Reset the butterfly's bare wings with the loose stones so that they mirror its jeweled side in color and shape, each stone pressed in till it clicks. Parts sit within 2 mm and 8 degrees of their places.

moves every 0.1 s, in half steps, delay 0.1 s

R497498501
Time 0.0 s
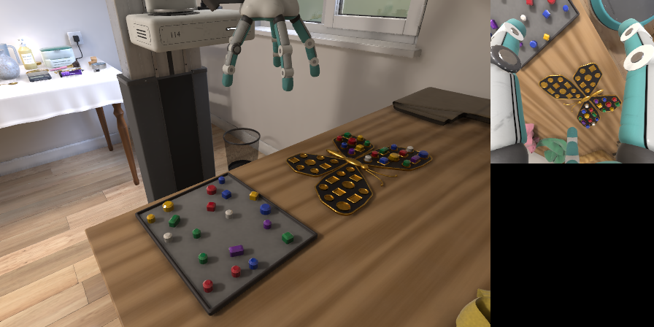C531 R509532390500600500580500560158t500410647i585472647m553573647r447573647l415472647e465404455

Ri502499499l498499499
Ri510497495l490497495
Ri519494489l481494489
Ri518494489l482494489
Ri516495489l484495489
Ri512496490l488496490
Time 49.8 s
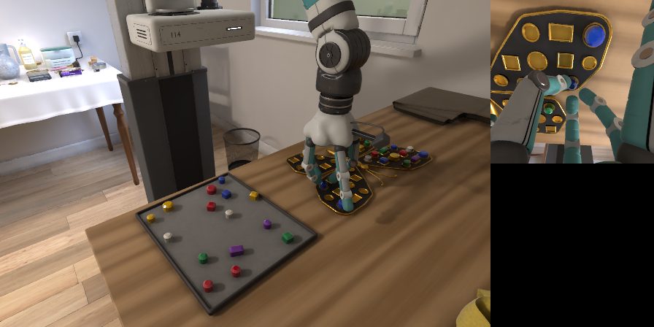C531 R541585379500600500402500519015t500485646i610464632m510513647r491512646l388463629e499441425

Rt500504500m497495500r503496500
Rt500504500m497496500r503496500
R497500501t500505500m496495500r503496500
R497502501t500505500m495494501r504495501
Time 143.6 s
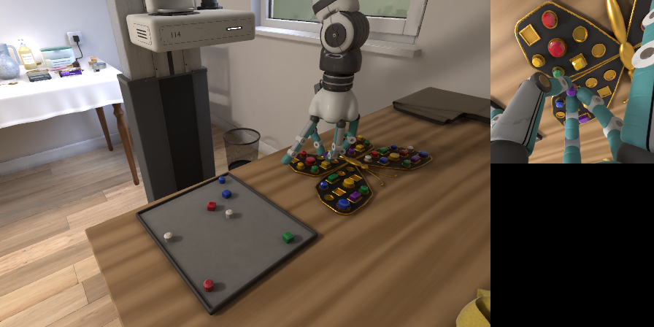C531 R546580397500600500568500427012t500486647i610464632m508511647r492511647l395466636e502434435

R527520538
R516514523
hold
hold
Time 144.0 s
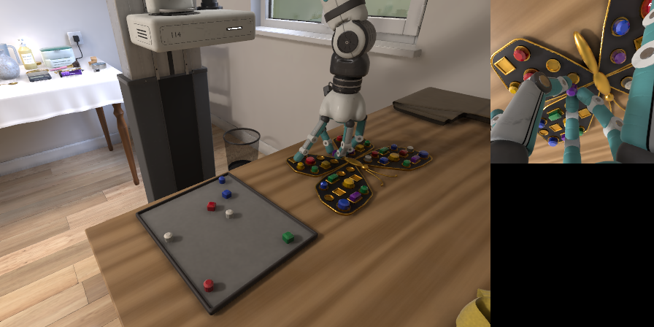C531 R554585406500600500568500427012t500486647i610464632m508511647r492511647l395466636e507437439

R496498500
hold
R497504501
R497512501
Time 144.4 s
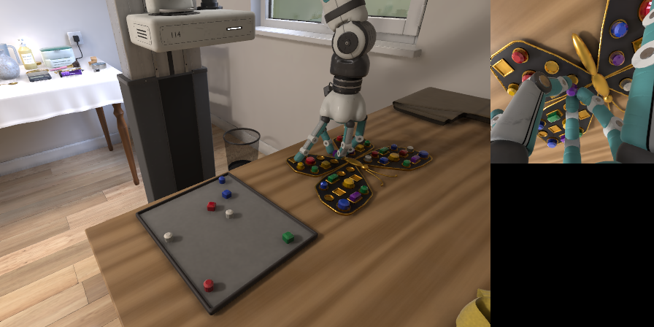C531 R554585407500600500568500427012t500486647i610464632m508511647r492511647l395466636e507437439

R497516501
R497514501
R497510501
R498506499
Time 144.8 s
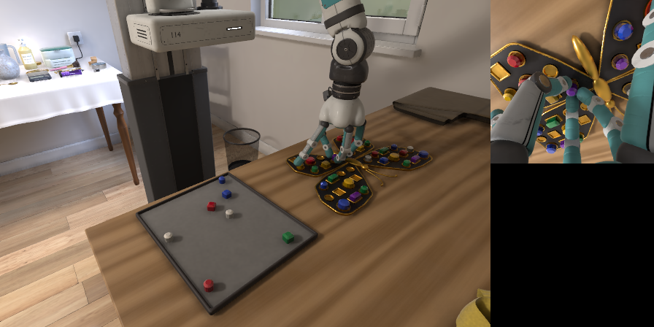C531 R554588407500600500568500427012t500486647i610464632m508511647r492511647l395466636e509439438

R498502499
hold
hold
Rt500501500m500499500r500499500l497499498
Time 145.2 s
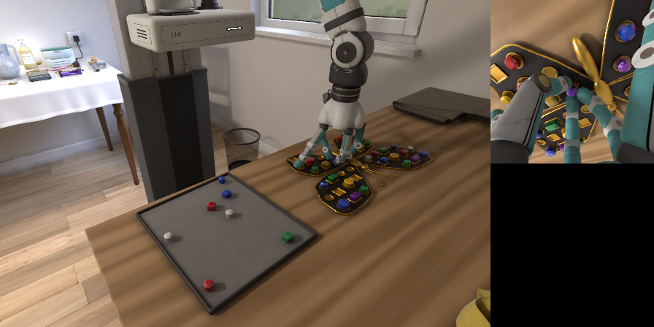C531 R553589407500600500568500427012t500486647i610464632m508511647r492511647l395466636e509440438

Rt500499500m500499500r500499500l499500500
Rm500501500r500501500
Rm500501500r500501500l501500501
Rt500499500m501502500r499501500
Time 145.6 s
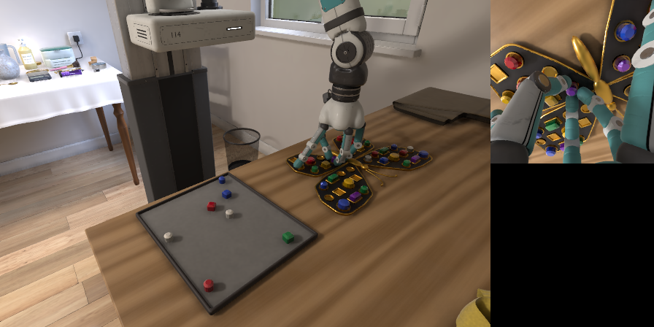C531 R554589407500600500568500427014t500484647i610464632m509511647r491512647l395466636e509440438

Rt500498500r499502500
Rt500496500m502503500r498503500
Rt500498500i501500499l497499498
Ri502499498l495499495
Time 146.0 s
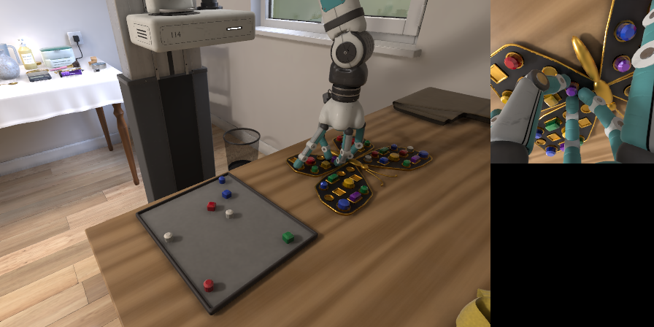C531 R554589407500600500568500427019t500482647i610464632m510513647r490514647l395466636e509440438

Rl494498495
R497492501i503499497l496499497
R497480501
R497474501t500504499m497497499r503496499l495499496
R495478502t500506499m496495499r504495499
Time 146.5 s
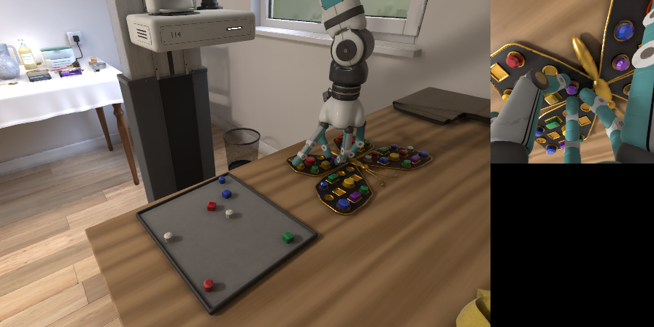C531 R554587407500600500568500427021t500481647i611464631m511515647r489515647l391464633e508438438

R495486502m497496500l497499497
Rt500504500m497496500r503495500
Rt500504500m497496500r503496500
R498502499t500504501m497496500r503496500
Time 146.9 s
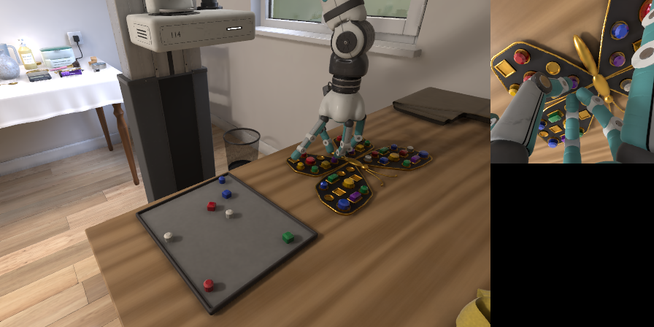C531 R553585407500600500568500427010t500487646i610464632m508511647r493510647l389464631e507436439

Rt500504500m496495499r505494501
R497500501t500505500m495494501r505494501
R497502501t500502499m495495501
R497506501t500508495i501500499m493493494r508492493l499500499
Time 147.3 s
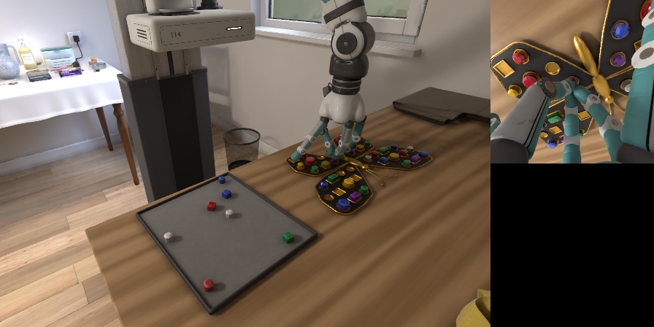C531 R553585407500600500568500427001t500492647i610464632m507507648r494506650l389464631e507437439

R497510501t500518488i499500501m487486486r514484487l502501502
R497516501t500521486i494502505m486485484r516482486l506502505
R497522503t500513492i491503507m490490490r512488491l509503507
R497526503t500508496i493502505m492493494r509492494l507502505
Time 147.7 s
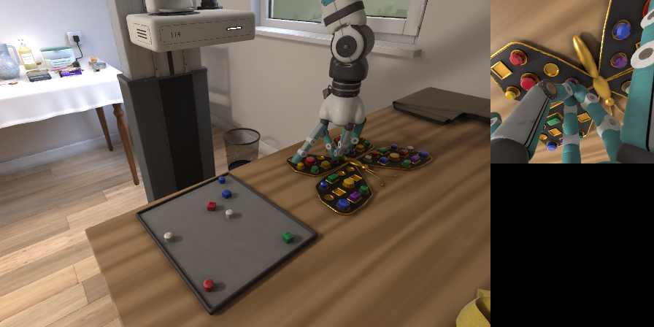C531 R553587407500600500568500427000t500495645i608465633m506505648r494504649l391465633e508438438

R497528503t500504498i498501502m494496496r507495496l503501502
hold
Ri502499498l498499499
R497528503i504499497l498499498
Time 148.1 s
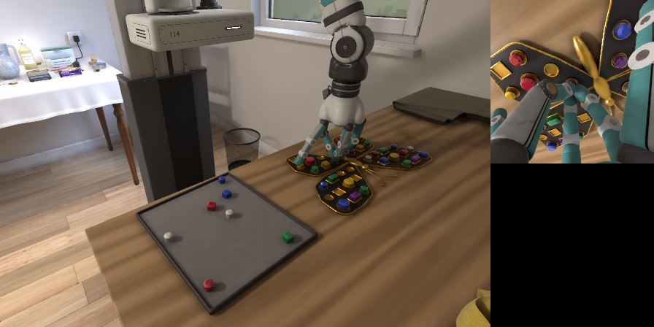C531 R553587407500600500568499427000t500495645i603467637m507505648r494504650l398467638e508438438

Ri504498496l498499498
R497516503t500502499i502499499m497498498r504497498l499500499
R497492503t500500501i497501503m500499500r500499500l500500499
R486470498t500499500m500501500r499501499l499500499
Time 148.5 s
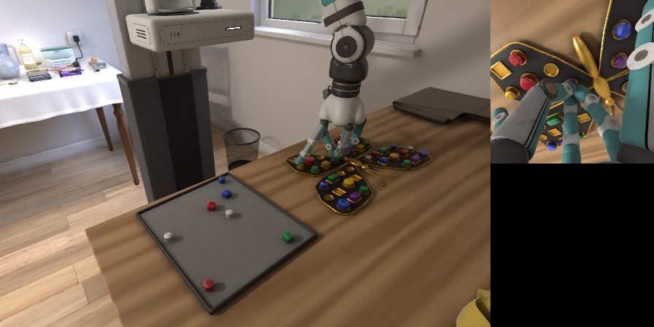C531 R553587407500600500568500427000t500494646i605466636m507505648r494504650l398467639e508438438

R470456489m500501499r499501497
R448452475t500495500i504499497m501504499r498505498
R428456464500498500500t500491501i504499497m502506499r497508499l488496491
R416466456t500488501m504508500r496509499l490496492
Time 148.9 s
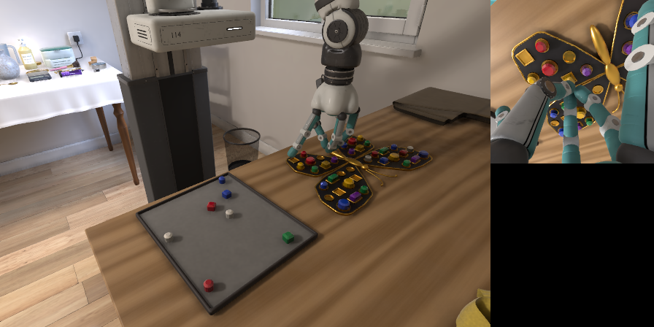C531 R546578403500600500568500427004t500491646i604466637m508508647r492507648l402468641e502432438

R411480454t500490501i504499496m504508500r496508499l490497492
R409492453i504499496
R407496452t500498500
R407498452
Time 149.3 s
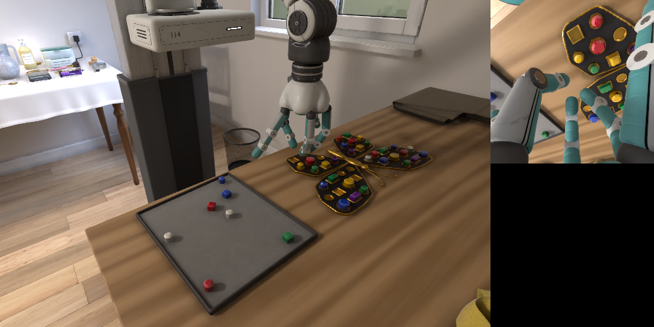C531 R527575393500600500569500427023t500480647i606466636m511515647r488515647l394466635e491426434

R407498452500498500500i504498496r500501500
R409498453
R407500452499498502500
R413500455l496498497
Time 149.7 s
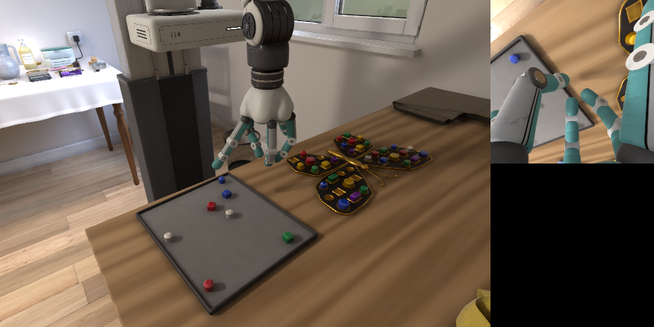C531 R507574382501600500569500428024t500480647i605466636m512516647r488516647l394466635e481424428

R419500460
R434498466l496499497
R450498475l496499496
R468498484l497499497
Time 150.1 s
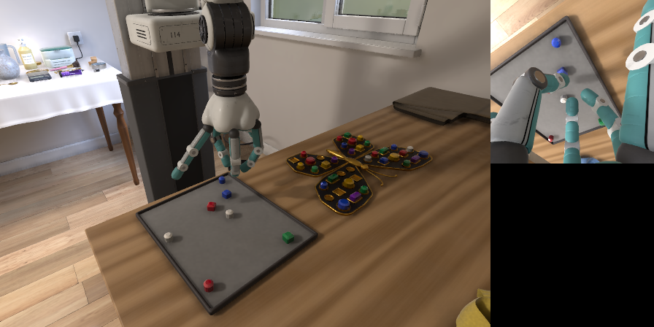C531 R491574374500600500570500428024t500480647i605466636m512516647r488516647l390464632e472424423

R485500494l497499497
hold
hold
hold
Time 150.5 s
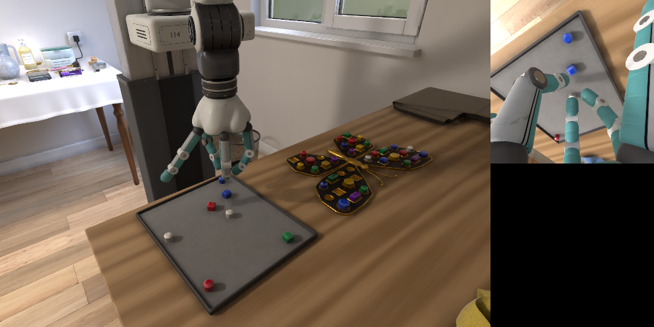C531 R488575372500600500570500428024t500480647i605466636m512516647r488516647l389464631e470425422

hold
R499498502
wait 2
R499530502500502500500
R497558501500504500500
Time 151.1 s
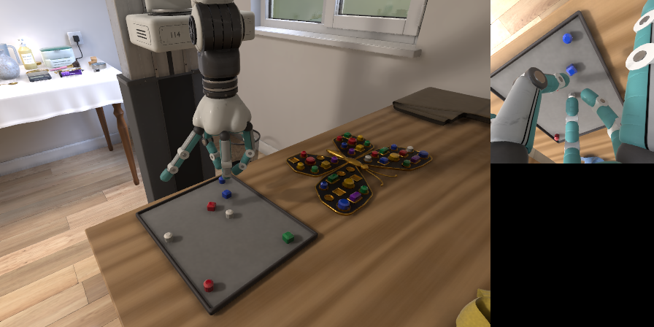C531 R489575372500600500570500428024t500480647i605466636m512516647r488516647l388464630e470425422

R497562501500504500500
R498548499
R499532502
R499520502
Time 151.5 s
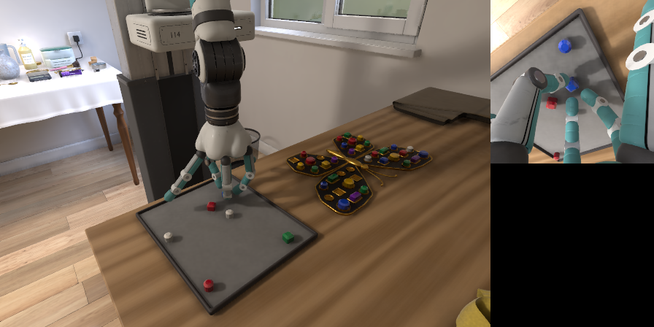C531 R488588372500600500568501427024t500480647i605466636m512516647r488516647l388464630e472433415

hold
hold
Rt500502500i507498493m498498500r501498500l499500499
Rt500505500m497495500r503496500
Rt500505500m497495500
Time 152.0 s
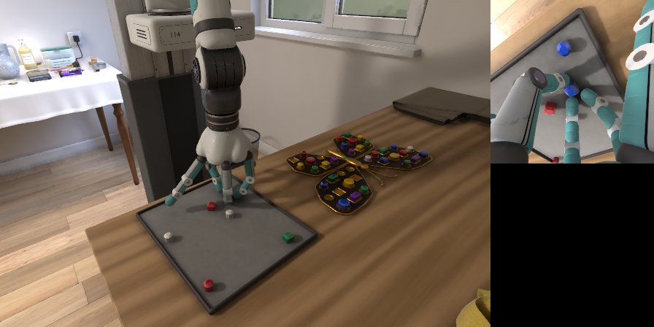C531 R488589372500600500568500427024t500481647i606465635m512516647r488516647l388464630e473435414

Rt500505500m496495500r503496500
Rt500502500r504495500l498499498
Rt500502499i504499496m498498498r502498499l499499498
Rt500502498i503499497l500500499
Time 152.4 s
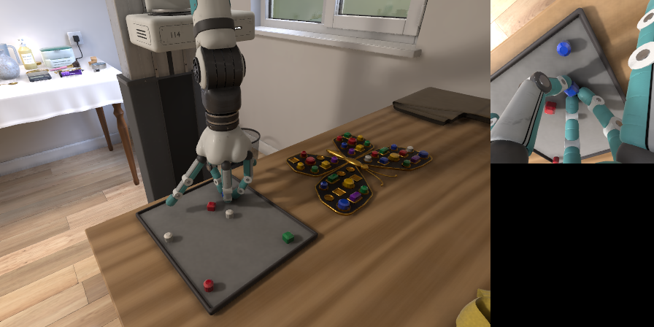C531 R489589372500600500568500427016t500484648i608465634m509512648r490513648l389464631e473435414

Ri503499498m499498498r501499498
Rl499500499
hold
Ri501500499r501499499
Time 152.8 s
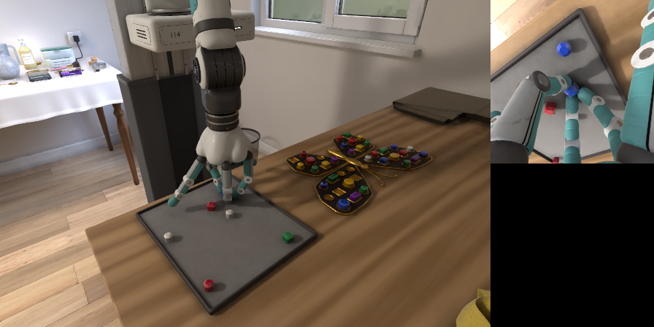C531 R488589372500600500568500427016t500484647i609465633m509512647r491513647l393465634e473435414

Ri498501501
R497492501
R499484502
R499478502
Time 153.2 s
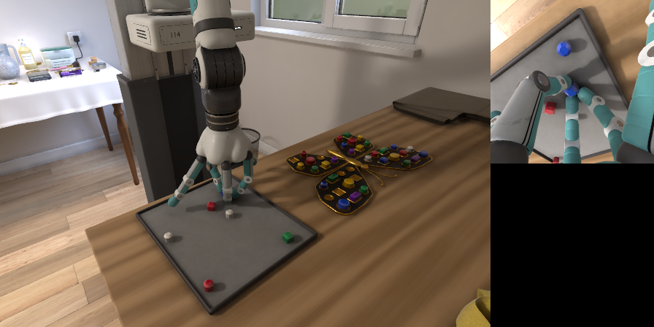C531 R488589372500600500568500427016t500484647i608465633m509512647r490513647l393465634e473434414

R504474502
R522472505
R545472511500502500500
R572472516500504500500
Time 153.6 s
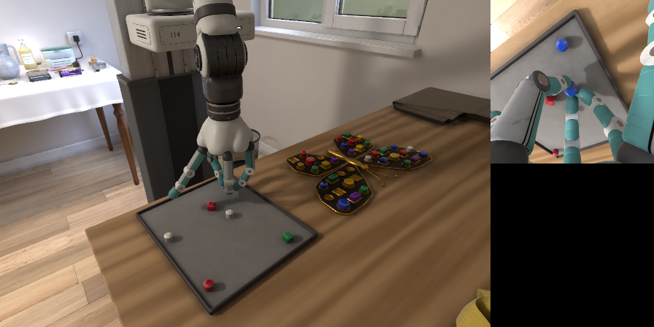C531 R490584373500600500568500427016t500484647i608465633m509512647r490513647l393465634e473431417

R590476520
R598484521501504498500
R600492522
R600498522500504500500
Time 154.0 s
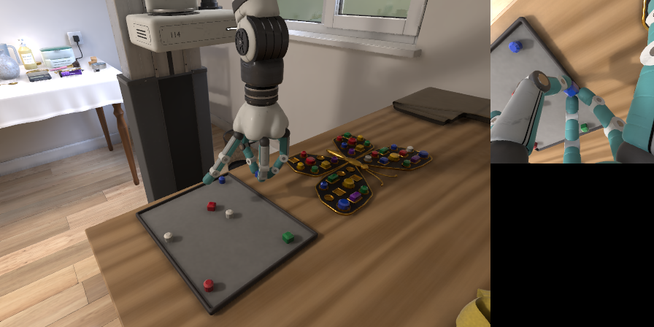C531 R509579377500600500566500425016t500484647i608465633m509512647r490513647l393465634e482429422

R600498522
R600498522501502498500
R598498521501504498500
R598502521
